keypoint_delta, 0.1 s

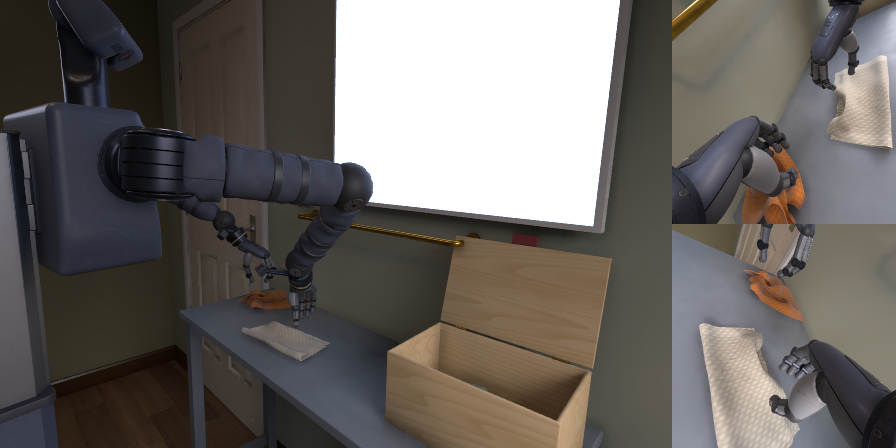R -107 443 1054, 0 100 0, -2 0 100, 40, tips 15 21 124, 21 75 125, 4 77 125, -13 78 122, -28 79 109. L -251 381 1232, 5 100 0, -100 5 -4, 32, tips 15 -25 124, 21 -72 125, 4 -74 125, -13 -73 122, -28 -75 109. Camera 506, 0 15 99, 100 -1 0

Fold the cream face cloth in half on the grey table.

R513497497509500495489500502t500497500i500501500m500499500r500499500l500499500 L517512484504500505494501490t500501501i500501501m500502501r500503500l500503500
